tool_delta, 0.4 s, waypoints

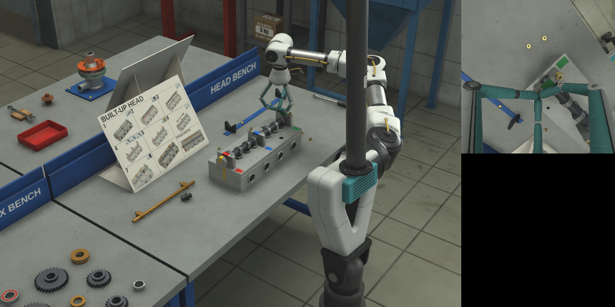R 169 1268 2229, 0 100 0, -38 0 -92, 4, tips 0 -7 165, 7 5 167, -8 5 167. Base. Camera 1388, -1 54 84, 100 2 0

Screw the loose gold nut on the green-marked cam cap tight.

R499500501500500613502t500510495i481489486m519490487 B500500500
